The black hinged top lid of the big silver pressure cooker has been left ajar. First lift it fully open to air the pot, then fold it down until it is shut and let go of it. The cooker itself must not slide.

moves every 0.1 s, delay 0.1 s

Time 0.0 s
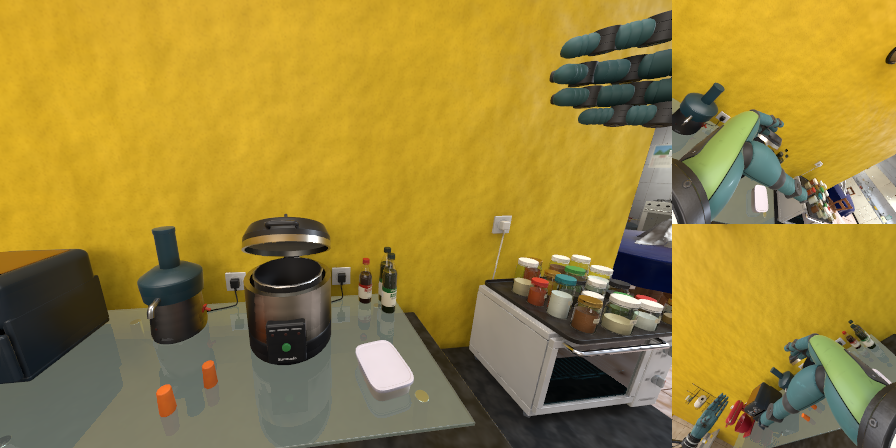C514 R545482286402500519519492598096t515488623i521606624m504606625r487607622l472604602e618560277 L413482300591502542542502409096t515512623i521394624m504394625r487393622l472396602e361566258

hold
Lt505497501i501496499m500499500
Lt529479502i504484493m500489498r499496499
Lt553446491i509470481m501475493r497484493l495495497
Lt550418470i511465473m501463484r494474487l489491494
Lt527425464i509476479m502466481r492468478l486485487
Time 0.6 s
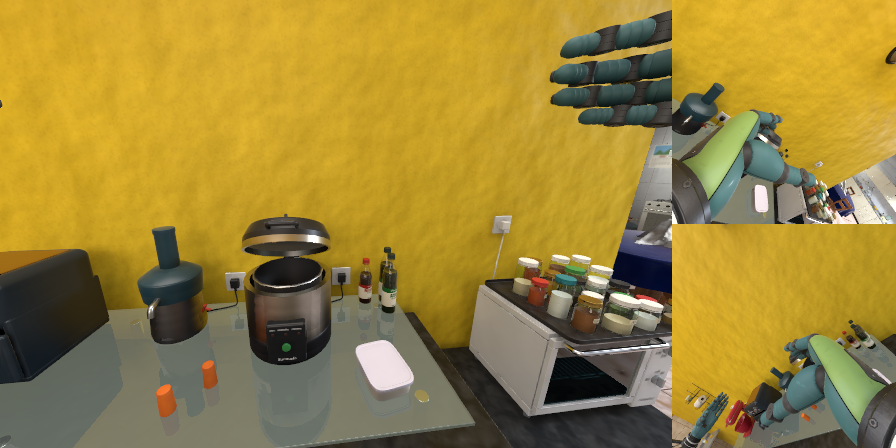C514 R545482286402500519519492598096t515488623i521606624m504606625r487607622l472604602e618560277 L413482300591502542542502409096t545492625i525380618m504382623r486388620l471395602e361566258

Lt502452473m501477482r493475479l487487486
Lt495478486i502495493m501488487l489492489
Lt494490495m500494493r498495493
Lt497495497i500499498m500496495r499499498l496497495
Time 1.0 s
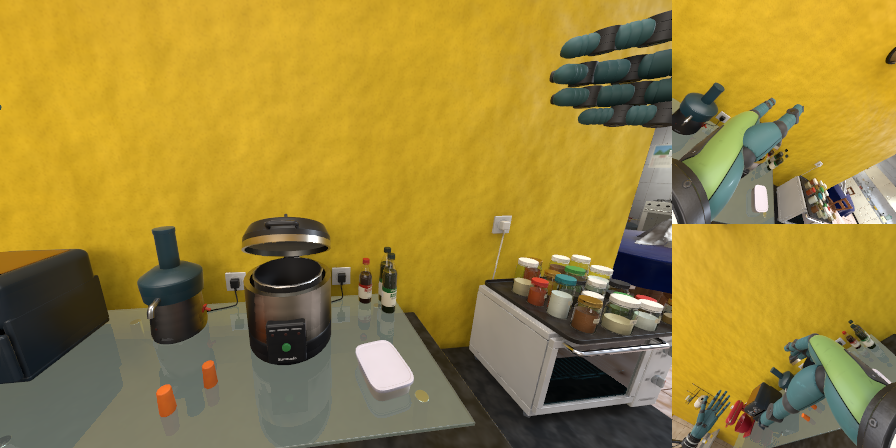C514 R545482286402500519519492598096t515488623i521606624m504606625r487607622l472604602e618560277 L413482300591502542542502409050t572417589i534356596m506348604r478354596l455381589e361566258

L501502504501500501500i499505506m500503503r500505505l499501500
L504506509501500502500i499511512m500511512r501511512l501505505
L507511517502500504500i498513513m500512512r502514514
L509515523503499506500i498513511m500513511r502514512l501505504
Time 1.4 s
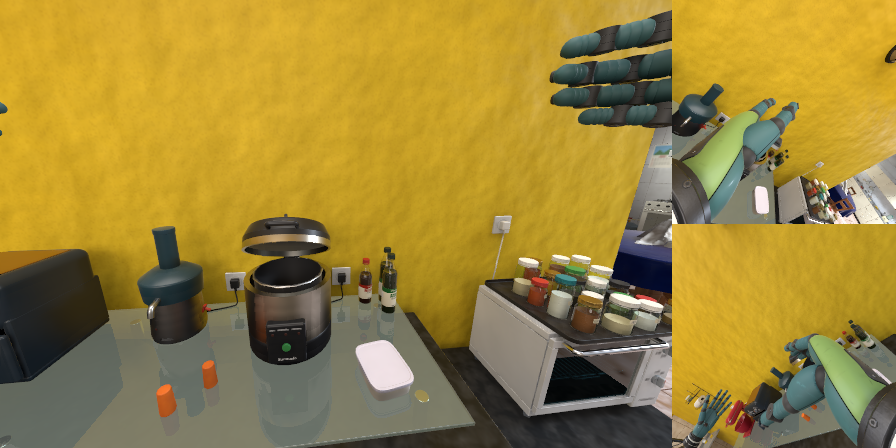C514 R545482286402500519519492598096t515488623i521606624m504606625r487607622l472604602e618560277 L414483302591503542542504409043t569412586i533360600m506349605r478358600l452384592e362567259

L512520529504499508500i499505505m500505504r501506505l501505503
L514524534505499510500i500504503m500506505r500504503l501503501
L516528537505499511500m500502502r500503502l499493493
L517529538506499511500t498499500i499505503m500506504r501507505l499495495
